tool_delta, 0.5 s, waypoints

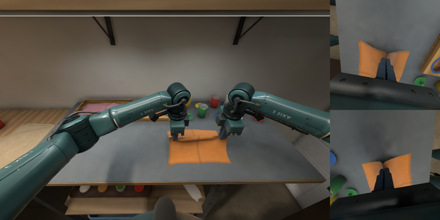R 240 417 359, 1 100 5, 1 5 -100, 2. L 42 418 357, 0 100 4, -2 -4 100, 2. Base. Head 0 38. Camera 481, 0 61 79, 100 0 0

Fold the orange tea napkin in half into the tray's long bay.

R483484432515500500498 L517520434484500499498 B500500500 E501500
